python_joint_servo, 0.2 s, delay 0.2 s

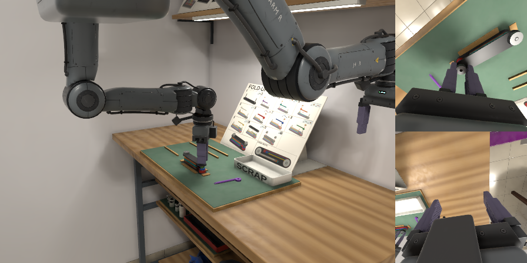R joints 39 -3 -5 61 2 -100 3, 636 -194 224, 0 0 -100, 0 -100 0, 94. L joints -11 0 -1 101 -4 -90 -38, 369 235 67, 0 0 -100, 69 73 0, 21. Torso joints 650. Base. Camera -161 -628 452, 49 83 -28, 86 -51 0
right.servo_j([0.680, -0.055, -0.080, 1.068, 0.043, -1.750, 0.054])
right.gripper.move(0.094)
left.servo_j([-0.187, 0.003, -0.016, 1.766, -0.069, -1.577, -0.672])
left.gripper.move(0.021)
torso.move(0.650)
base.move(0.000, 0.000, 0.000)

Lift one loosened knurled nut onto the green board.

left.servo_j([-0.175, 0.025, -0.115, 1.757, 0.334, -1.579, -0.087])
left.gripper.move(0.017)
